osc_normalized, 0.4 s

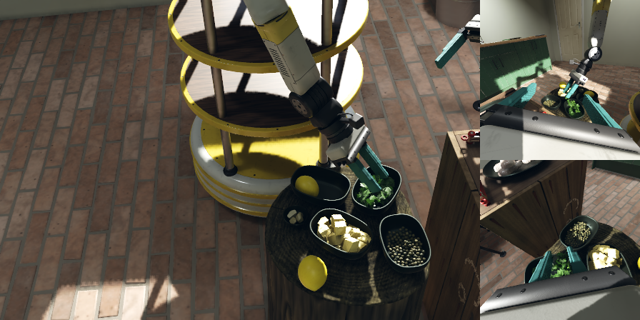R 598 215 127, 36 55 -75, 84 -54 0, 36. L 450 417 326, 63 -72 -28, -77 -53 -36, 110. Camera 1503 -47 1166, -70 -4 -72, 3 100 -9

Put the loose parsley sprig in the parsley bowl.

[-0.046, 0.104, -0.285, -0.007, 0.000, 0.057, 0.36, 0.000, 0.000, 0.000, 0.000, 0.000, 0.000, -1.00]
